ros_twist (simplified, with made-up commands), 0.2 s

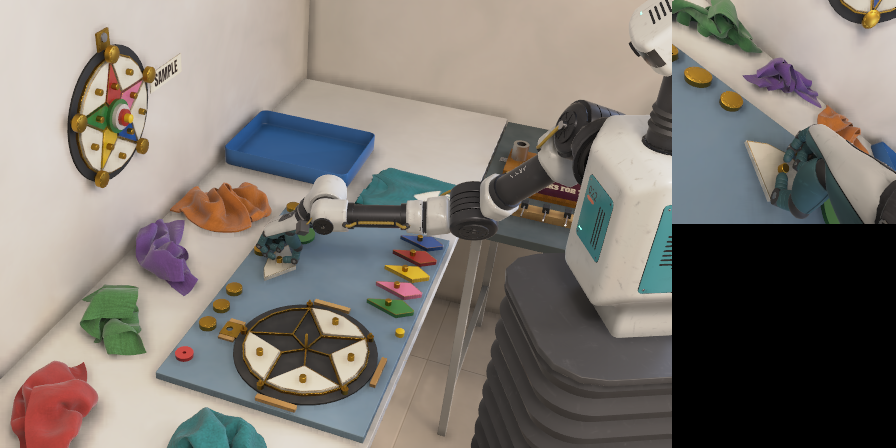R 498 -542 827, 0 0 -100, 89 -46 0, 8, tips 17 31 107, 18 63 108, 6 44 74, -10 41 66, -21 40 59. Base. Camera 621 958 1938, -14 -82 -55, -99 13 5

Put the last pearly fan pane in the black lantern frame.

twist: {linear: {x: 0.002, y: -0.001, z: -0.010}, angular: {x: 0.00, y: 0.00, z: 0.00}}
gripper: {position: 0.004}
thumb: {thumb_x: 0.000, thumb_y: 0.006, thumb_z: 0.000}
index: {index_x: 0.002, index_y: -0.015, index_z: 0.001}
middle: {middle_x: 0.000, middle_y: 0.000, middle_z: 0.000}
ring: {ring_x: 0.000, ring_y: 0.000, ring_z: 0.000}
little: {little_x: 0.000, little_y: 0.000, little_z: 0.000}
cmd_vel: {linear: {x: 0.000, y: 0.000}, angular: {z: 0.00}}
